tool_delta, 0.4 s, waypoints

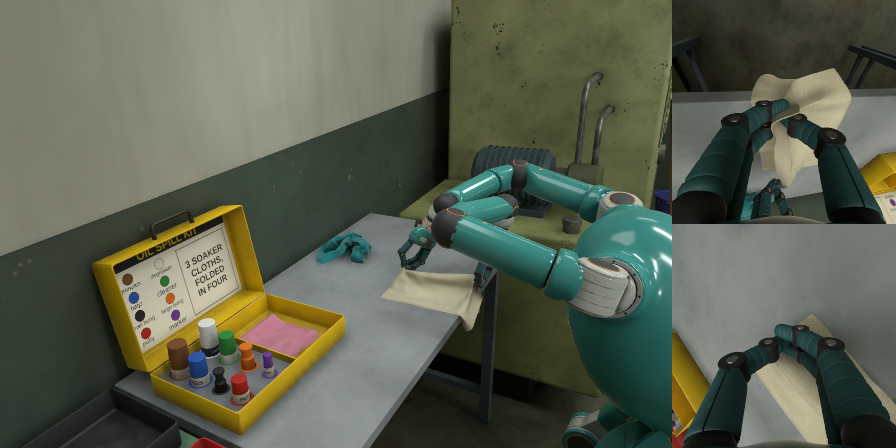R 175 739 1491, -50 86 11, 85 46 25, 0, tips 0 -2 143, 12 -2 144, -12 4 147. L 370 742 1364, -28 96 -3, -51 -17 -84, 0, tips 0 1 145, 12 -2 146, -12 -2 147. Base. Camera 1643, -2 37 93, 100 6 0

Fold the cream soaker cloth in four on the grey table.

R507519514499499499500t500526481i500482489m500473484 L505484518501501500500t500469477i500526484m500526484
